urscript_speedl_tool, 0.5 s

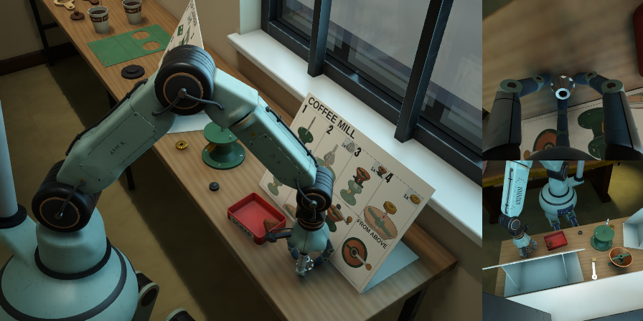R 149 973 704, 0 100 0, 35 0 94, 45, tips 0 -30 147, 26 15 146, -27 15 147. Camera 988, 0 67 74, 100 1 0

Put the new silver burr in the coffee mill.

speedl(in_tool([0.000, 0.000, 0.000, 0.00, 0.00, 0.00]), a=5)
rq_move(217)
set_thumb([0.000, 0.014, -0.001])
set_index([-0.008, -0.004, 0.000])
set_middle([0.016, -0.009, 0.000])
